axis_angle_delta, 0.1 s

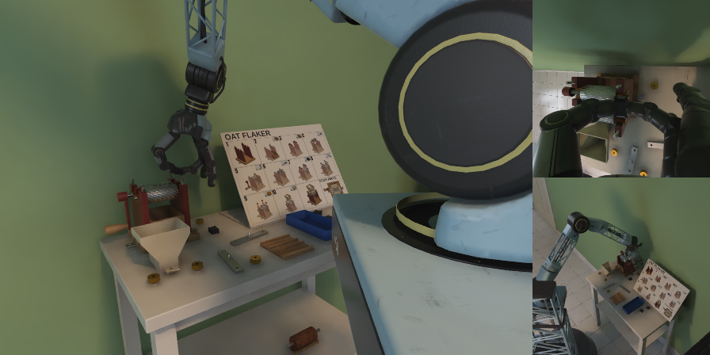R 548 -611 973, 37 -4 -93, -74 -61 -28, 14, tips 0 -21 157, 30 94 176, 0 17 159, -30 95 176. Base. Camera 216 295 1155, 9 -97 -22, -100 -9 -4

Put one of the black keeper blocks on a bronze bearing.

position: 0.5 -0.4 -0.7; rotation: -0.61 -0.77 -0.20 0.7; gripper: 0.1; thumb: 0.0 1.3 -0.6; index: 0.0 0.0 0.0; middle: 0.0 -2.2 -1.3; ring: 0.0 0.0 0.0
